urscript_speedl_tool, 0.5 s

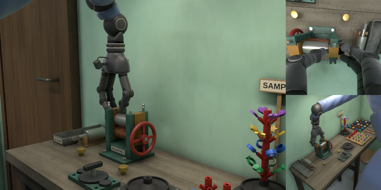R -91 193 1007, -2 100 2, -68 -3 73, 37, tips 0 -30 176, 15 30 178, -15 30 178. Camera 1172, 0 15 99, 100 1 0

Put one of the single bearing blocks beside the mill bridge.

speedl(in_tool([-0.001, 0.001, 0.001, 0.00, 0.00, 0.00]), a=5)
rq_move(244)
set_thumb([0.000, 0.040, -0.011])
set_index([0.000, -0.034, -0.008])
set_middle([0.000, -0.034, -0.008])
